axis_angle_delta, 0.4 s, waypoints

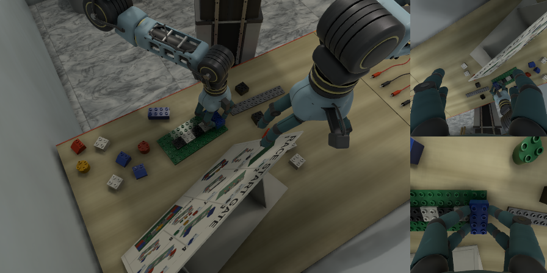R 235 -66 35, -1 2 -100, -57 82 2, 25, tips 19 -20 130, 19 21 131, -19 21 131, -19 -20 130. L 462 61 331, 0 0 -100, -2 -100 0, 112, tips 19 66 131, 19 -66 131, -19 -66 131, -19 66 131. Base. Camera 715 -125 792, -48 3 -88, 6 100 0

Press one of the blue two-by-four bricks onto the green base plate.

right position: 0.0 -0.1 -1.2; rotation: 0.01 0.11 0.99 0.5; gripper: 1.0; thumb: 0.0 2.3 -1.1; index: 0.0 -3.7 -2.2; middle: 0.0 -3.7 -2.2; ring: 0.0 3.6 -2.1
left position: 0.0 0.0 0.0; rotation: -0.06 -0.11 0.99 0.9
